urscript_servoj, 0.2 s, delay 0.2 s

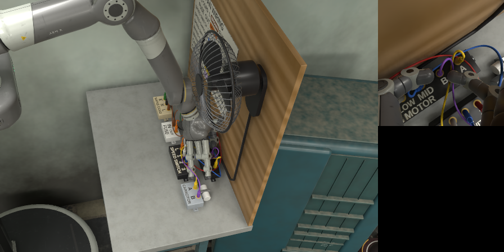R joints 3 70 -1 86 93 -20 43, 732 -128 54, 37 -34 -87, -67 -74 0, 21, tips 0 -24 158, 30 121 161, 0 21 160, -30 126 156. Torso joints 958. Base. Camera 222 -960 1211, 30 61 -73, 92 -37 7
servoj([0.0484, 1.2224, -0.0170, 1.5091, 1.6266, -0.3558, 0.7461])
rq_move(220)
set_thumb([0.000, -0.024, 0.158])
set_index([0.030, 0.121, 0.161])
set_middle([0.000, 0.021, 0.160])
set_ring([-0.030, 0.126, 0.156])
set_torso([0.958])
set_base([0.000, 0.000, 0.0000])

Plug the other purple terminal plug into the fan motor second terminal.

servoj([0.0510, 1.1914, -0.0127, 1.5343, 1.6418, -0.3590, 0.7275])
rq_move(219)
set_thumb([0.000, -0.025, 0.157])
set_index([0.030, 0.126, 0.157])
set_middle([0.000, 0.019, 0.160])
set_ring([-0.030, 0.125, 0.157])
set_base([0.000, 0.000, -0.0005])
